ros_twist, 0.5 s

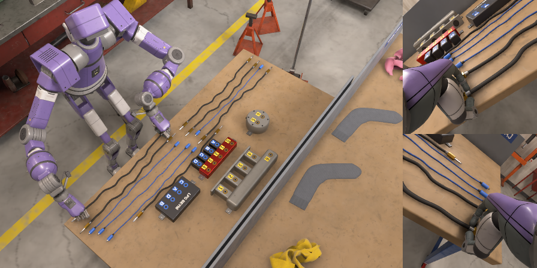R 476 -530 -4, 0 0 -100, 100 0 0, 5, tips 18 32 106, 18 61 108, 6 43 74, -10 40 66. L 470 2 -5, 0 0 -100, -100 1 0, 5, tips 18 -32 106, 18 -62 107, 6 -43 74, -10 -41 66. Base. Camera 1335 -668 1639, -36 41 -84, 77 64 -3

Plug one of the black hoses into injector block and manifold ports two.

right_twist: {linear: {x: 0.000, y: -0.001, z: -0.004}, angular: {x: 0.00, y: 0.00, z: 0.00}}
right_gripper: {position: 0.000}
right_thumb: {thumb_x: 0.002, thumb_y: 0.016, thumb_z: -0.010}
right_index: {index_x: 0.005, index_y: -0.021, index_z: -0.011}
right_middle: {middle_x: 0.000, middle_y: 0.000, middle_z: -0.004}
right_ring: {ring_x: 0.000, ring_y: 0.000, ring_z: -0.003}
left_twist: {linear: {x: 0.001, y: -0.004, z: -0.003}, angular: {x: 0.00, y: 0.00, z: 0.00}}
left_gripper: {position: 0.002}
left_thumb: {thumb_x: 0.001, thumb_y: -0.006, thumb_z: -0.005}
left_index: {index_x: 0.002, index_y: 0.010, index_z: -0.005}
left_middle: {middle_x: 0.000, middle_y: 0.000, middle_z: -0.002}
left_ring: {ring_x: 0.000, ring_y: 0.000, ring_z: 0.000}
cmd_vel: {linear: {x: 0.000, y: 0.000}, angular: {z: 0.000}}
